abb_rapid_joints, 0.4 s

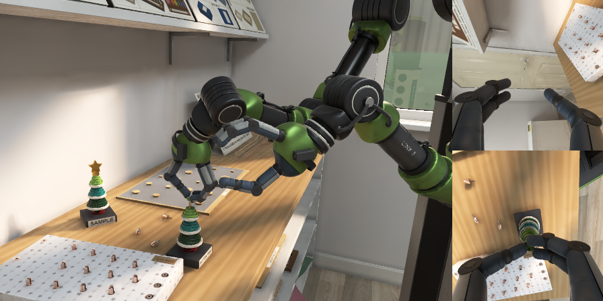R joints -42 34 74 -37 -90 -118, 580 133 940, 1 -1 -100, -90 44 -1, 2, tips 0 -9 128, 12 7 131, -12 14 131. L joints 15 -16 144 0 -85 0, 506 338 1092, 96 26 -13, -13 -3 -99, 53, tips 0 35 145, 12 -35 146, -12 -35 146. Torso joints 641. Base. Camera 512 907 1265, -1 -96 -26, -100 0 4
T_ROB_R: MoveAbsJ [-41.8,34.3,73.6,-37.3,-90.1,-118.4], vmax, fine, tool0;
T_ROB_R: g_MoveTo 2.4;
T_ROB_R: Set_thumb [0.0,-9.4,128.3];
T_ROB_R: Set_index [11.5,6.6,130.7];
T_ROB_R: Set_middle [-11.5,13.7,131.5];
T_ROB_L: MoveAbsJ [15.4,-15.8,143.7,0.1,-85.3,-0.2], vmax, fine, tool0;
T_ROB_L: g_MoveTo 53.0;
T_ROB_L: Set_thumb [0.0,35.4,145.3];
T_ROB_L: Set_index [11.5,-34.7,146.4];
T_ROB_L: Set_middle [-11.5,-34.7,146.4];
Set_torso [640.8];
Set_base [0.0,0.0,0.0];

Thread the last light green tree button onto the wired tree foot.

T_ROB_R: MoveAbsJ [-41.8,34.7,74.8,-37.3,-91.4,-119.4], vmax, fine, tool0;
T_ROB_R: g_MoveTo 0.0;
T_ROB_R: Set_thumb [0.0,-6.4,126.3];
T_ROB_R: Set_index [11.5,6.6,131.1];
T_ROB_R: Set_middle [-11.5,6.7,128.4];
T_ROB_L: g_MoveTo 53.3;
T_ROB_L: Set_thumb [0.0,35.8,145.3];
T_ROB_L: Set_index [11.5,-34.3,146.2];
T_ROB_L: Set_middle [-11.5,-34.3,146.2];
Set_base [0.1,-0.1,0.0];
